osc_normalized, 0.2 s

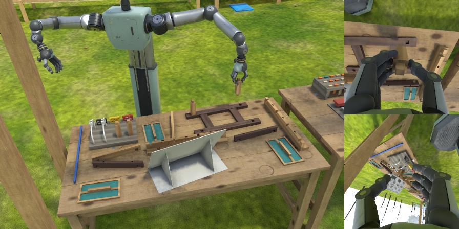R 448 -398 381, 28 50 -82, -96 7 -29, 49, tips 0 -34 145, 23 33 146, 0 33 146, -23 33 146. L 130 797 228, 0 -1 -100, -43 91 -1, 28, tips 0 21 145, 23 -17 146, 0 -25 148, -23 -18 147. Base. Camera 1938 865 1251, -77 -24 -59, -26 96 -6

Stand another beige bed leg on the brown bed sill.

[0.000, 0.000, 0.000, 0.000, 0.000, 0.000, 0.21, 0.000, 0.000, 0.000, 0.000, 0.000, 0.000, 0.000, 0.000, 0.000, 0.000, 0.000, 0.000, -0.092, 0.120, -0.215, -0.008, 0.003, 0.067, 0.80, 0.000, -0.014, -0.005, 0.000, 0.010, 0.000, 0.000, 0.008, -0.003, 0.000, 0.013, -0.003, 0.000, 0.000, 0.000]
